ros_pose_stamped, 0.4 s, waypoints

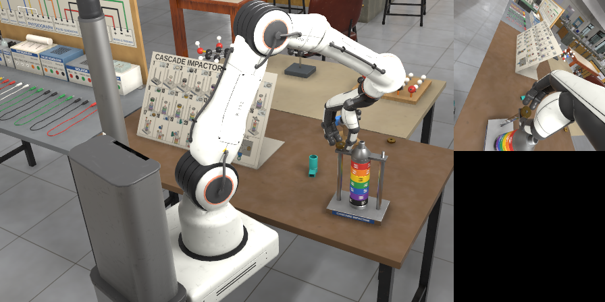R 579 -10 235, 2 0 -100, 22 98 0, 31, tips 21 40 176, 34 92 178, 8 92 178, -14 57 93, -31 56 84. Base. Camera -611 -814 1083, 58 63 -52, 71 -70 -7
pose: {position: {x: 0.5791, y: -0.0100, z: 0.2353}, orientation: {x: 0.108, y: 0.994, z: -0.001, w: 0.008}}
gripper: {position: 0.0305}
thumb: {thumb_x: 0.0212, thumb_y: 0.0405, thumb_z: 0.1762}
index: {index_x: 0.0342, index_y: 0.0925, index_z: 0.1781}
middle: {middle_x: 0.0085, middle_y: 0.0921, middle_z: 0.1776}
ring: {ring_x: -0.0139, ring_y: 0.0569, ring_z: 0.0929}
little: {little_x: -0.0305, little_y: 0.0558, little_z: 0.0843}
base: {forward: 0.0000, left: 0.0000, turn_left: 0.000}

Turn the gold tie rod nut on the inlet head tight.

pose: {position: {x: 0.5804, y: -0.0099, z: 0.2337}, orientation: {x: -0.129, y: 0.992, z: -0.001, w: 0.000}}
gripper: {position: 0.0245}
thumb: {thumb_x: 0.0213, thumb_y: 0.0444, thumb_z: 0.1758}
index: {index_x: 0.0332, index_y: 0.0875, index_z: 0.1781}
middle: {middle_x: 0.0085, middle_y: 0.0881, middle_z: 0.1776}
ring: {ring_x: -0.0138, ring_y: 0.0571, ring_z: 0.0941}
little: {little_x: -0.0304, little_y: 0.0558, little_z: 0.0844}
base: {forward: 0.0001, left: 0.0000, turn_left: 0.000}
